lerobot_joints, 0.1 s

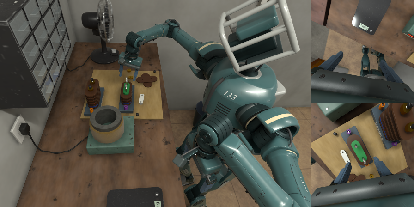R joints 97 80 -88 116 -90 90 -24, 409 -369 1069, 17 0 -99, 85 -50 15, 66. L joints 107 63 -75 123 -65 110 -114, 329 248 1178, 0 -1 -100, 0 -100 1, 110. Torso joints 445. Base. Camera 562 462 1747, -25 -64 -72, -95 30 6
{"right_j1.pos": 97.4, "right_j2.pos": 80.0, "right_j3.pos": -87.7, "right_j4.pos": 116.1, "right_j5.pos": -90.3, "right_j6.pos": 89.9, "right_j7.pos": -23.9, "right_grip.pos": 60, "left_j1.pos": 107.5, "left_j2.pos": 62.9, "left_j3.pos": -74.6, "left_j4.pos": 123.2, "left_j5.pos": -64.9, "left_j6.pos": 110.3, "left_j7.pos": -113.9, "left_grip.pos": 100, "t1.pos": 444.8, "forward.pos": 0.0, "left.pos": 0.0, "turn_left.pos": 0.0}

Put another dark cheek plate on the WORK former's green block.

{"right_j1.pos": 98.0, "right_j2.pos": 85.4, "right_j3.pos": -86.1, "right_j4.pos": 119.7, "right_j5.pos": -89.6, "right_j6.pos": 89.2, "right_j7.pos": -17.0, "right_grip.pos": 65, "left_j1.pos": 107.5, "left_j2.pos": 62.9, "left_j3.pos": -74.6, "left_j4.pos": 123.2, "left_j5.pos": -64.9, "left_j6.pos": 110.3, "left_j7.pos": -113.8, "left_grip.pos": 100, "t1.pos": 444.8, "forward.pos": 0.1, "left.pos": 0.0, "turn_left.pos": 0.0}
